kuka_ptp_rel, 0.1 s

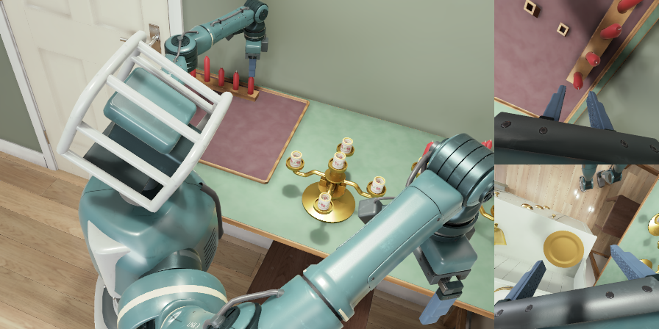R joints -13 144 42 74 -39 115 -157, 372 -304 473, 0 0 -100, 0 100 0, 110. L joints 109 75 -109 44 94 -93 -48, 387 702 123, 1 0 -100, 27 96 0, 36. Torso joints 467. Base. Camera 58 -603 1040, 17 68 -71, 98 -20 4

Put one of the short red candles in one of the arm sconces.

L: PTP_REL {A1 -0.14, A2 -0.15, A3 0.01, A4 -0.39, A5 0.16, A6 -0.01, A7 -0.37}
